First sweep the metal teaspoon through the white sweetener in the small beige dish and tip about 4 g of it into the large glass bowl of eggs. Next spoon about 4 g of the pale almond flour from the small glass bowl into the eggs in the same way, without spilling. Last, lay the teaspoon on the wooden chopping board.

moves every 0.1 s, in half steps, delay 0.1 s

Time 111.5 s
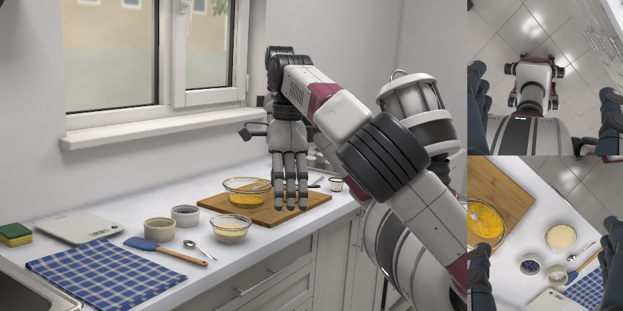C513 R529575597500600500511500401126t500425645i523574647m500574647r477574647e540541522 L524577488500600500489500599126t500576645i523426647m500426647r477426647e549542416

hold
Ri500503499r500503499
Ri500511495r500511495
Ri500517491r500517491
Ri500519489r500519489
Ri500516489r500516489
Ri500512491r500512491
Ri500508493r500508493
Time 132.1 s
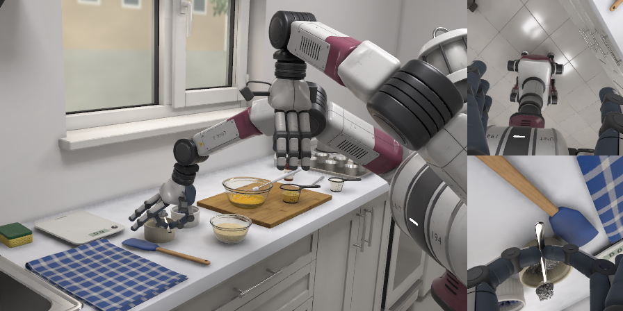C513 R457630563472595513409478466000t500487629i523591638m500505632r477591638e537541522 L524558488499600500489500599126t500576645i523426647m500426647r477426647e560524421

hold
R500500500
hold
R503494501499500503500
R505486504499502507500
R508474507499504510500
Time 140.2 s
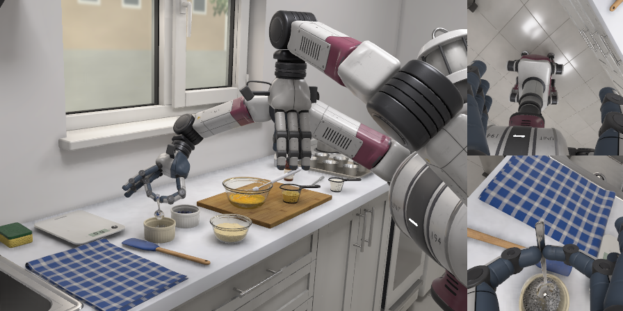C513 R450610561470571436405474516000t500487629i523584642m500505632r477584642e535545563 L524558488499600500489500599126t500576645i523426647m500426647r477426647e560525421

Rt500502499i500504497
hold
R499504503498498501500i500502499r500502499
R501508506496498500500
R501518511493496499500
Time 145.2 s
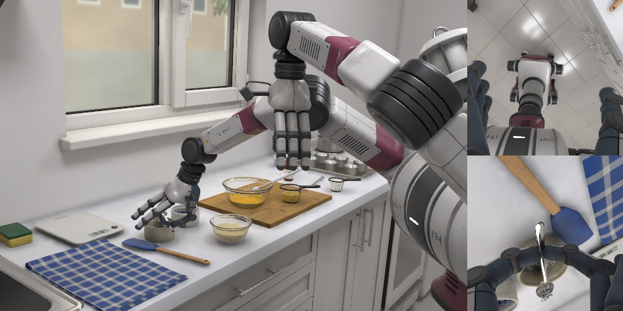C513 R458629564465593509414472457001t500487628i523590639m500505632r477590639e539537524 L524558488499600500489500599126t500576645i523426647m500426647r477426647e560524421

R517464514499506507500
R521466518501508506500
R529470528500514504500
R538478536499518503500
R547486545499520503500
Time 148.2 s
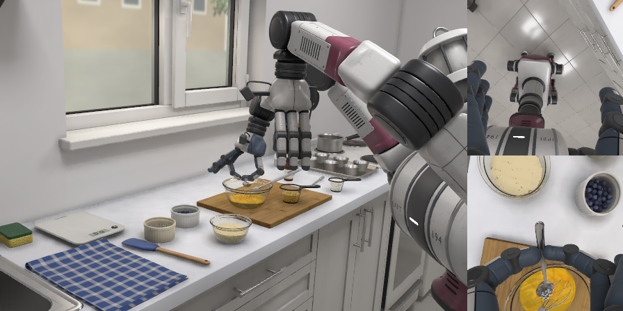C513 R505609615472592472408482536001t500487628i523590639m500505632r477590639e556520568 L524558488499600500489500599126t500576645i523426647m500426647r477426647e560524421

R505486518465492503500
R506488519465492503500
R507488521463492504500
R508490523463490504500
R508492523465490503500
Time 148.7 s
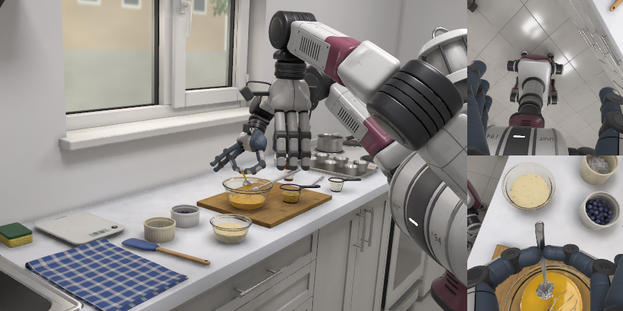C513 R507605619473578443406491533001t500487628i523590639m500505632r477590639e558530587 L524558488499600500489500599126t500576645i523426647m500426647r477426647e560524421

R507494521468492504500t500503498m500495497r500499500e522558570
R506496515477494503500i500498501r500498501e522546557
R506498511484496504500i500497502r500497502e513534536
R503498505492498502500t500502499i500499501m500496498r500499501
R498500501i500501499r500501500
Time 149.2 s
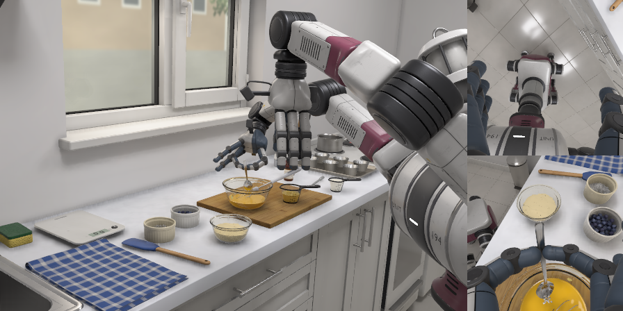C513 R509603624475561424404496528001t500487628i523589640m500505632r477589639e562543603 L524558488499600500489500599126t500576645i523426647m500426647r477426647e560525421

Rr500502499
R500500500i500502499
hold
hold
Ri500501499r500501499
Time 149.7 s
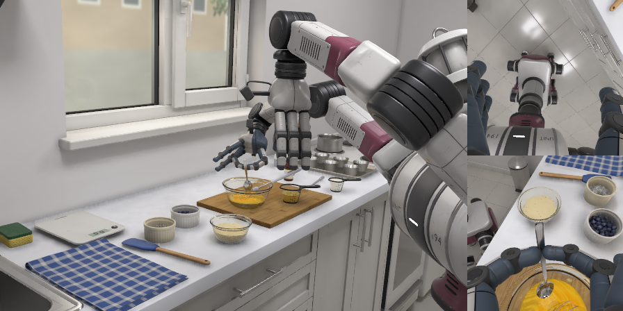C513 R509603624475560424404496528001t500487628i523591638m500505632r477590639e562544603 L524558488499600500489500599126t500576645i523426647m500426647r477426647e560524421

hold
R500496500e490500494 L502494499
R503480501499500503500i500499500e472496479 L504480500e506486503
R504462500e463490470 L507462501499500503500e515470508
R504450498e469488472 L505452502e517460511
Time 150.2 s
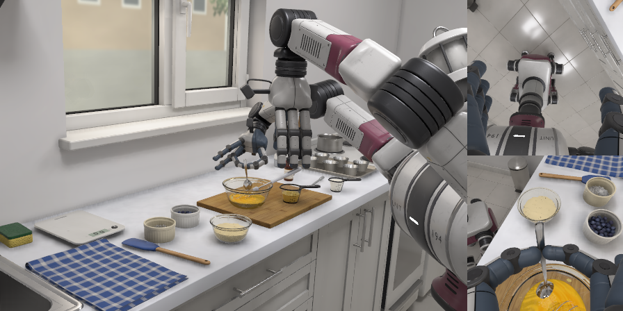C513 R509601624475559423404495528001t500487628i523591638m500505632r477591638e560544601 L524556488499600500489500599126t500576645i523426647m500426647r477426647e560523421

R502454499e482486483 L501452502500500500500e516460512
R497464499e497482495 L494464501e510464510
R495482498499500498500e504486503 L490482499501500497500e503478505
R496496500 L495496498e498494501
L497502499
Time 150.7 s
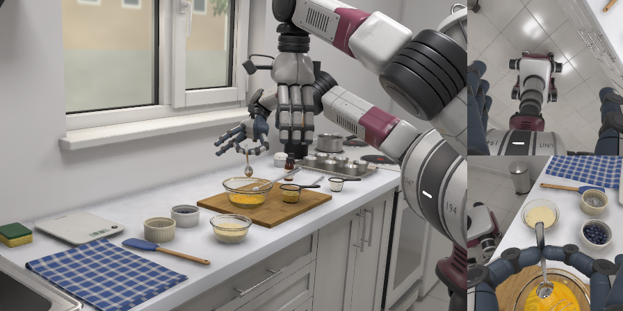C513 R509590624475559423404495527001t500487628i523590638m500505632r477591638e556539598 L524545488499600500489500599126t500576645i523426647m500426647r477426647e564514424

hold
hold
R502498499
L500500500
R499502494502496499500
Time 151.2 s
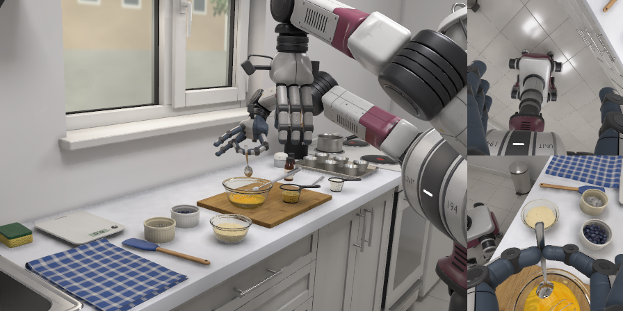C513 R509591624475559423404495528001t500487628i523590638m500505632r477591638e556540598 L524546488499600500489499599126t500576645i523426647m500426647r477426647e563514424

R500504484504492498500e496490493
R502506470504486500500e496480484
R501508456508480502500e490472473
R500508445510474501500e484470458
R502508437511470503500
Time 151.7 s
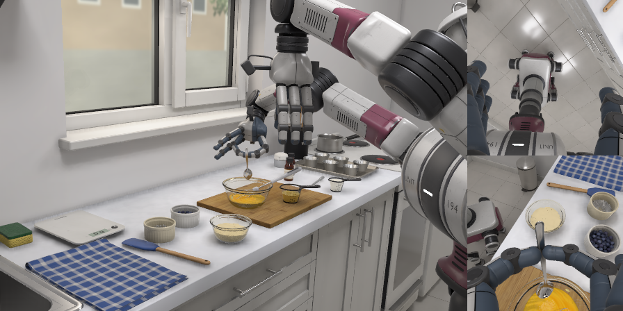C513 R509592618482562423402494518001t500487628i523590638m500505632r477591638e555536594 L524546488499600500489500599126t500576645i523426647m500426647r477426647e563514424

R505506434511468503500m500495497
R505506434511468503500t500503499i500499501r500498501
R506506435510468506500t500503498i500498502m500494496r500497502
R507508437508466507500i500496503r500496502
R508512439508466507500r500497502
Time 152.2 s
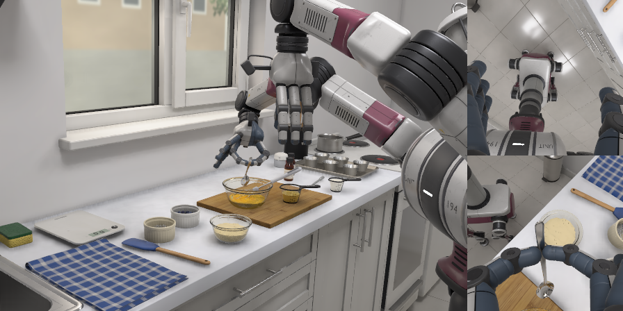C513 R511595601501569427401490490001t500487628i523590639m500505632r477589639e549529579 L524546488499600500489500599126t500576645i523426647m500426647r477426647e563514424

R509518441508466507500r500497502
R511520444509468509500e492480447
R510522447507468510500i500498501r500498501
R511524449506466511500r500498501
R509526450505466509500i500498501r500498501
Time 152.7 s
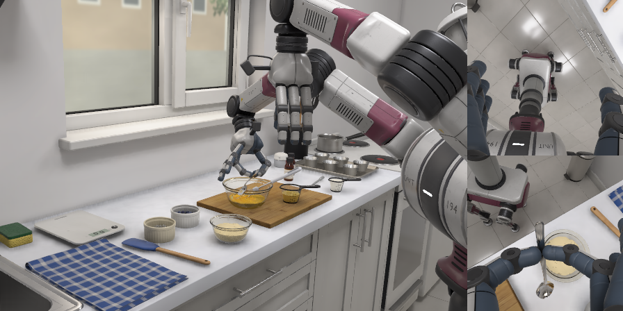C513 R513599586516574435410484460001t500487628i523586641m500505632r477585641e546524564 L524546488500600500489500599126t500576645i523426647m500426647r477426647e563514424

R508526452505466509500i500498501
R509526454504468512500t500502499i500500499m500496497r500501500
R508524457502468512500i500503498r500503498
R507522462501470511500i500505497r500504497
R505518472500476509500i500505498r500504497
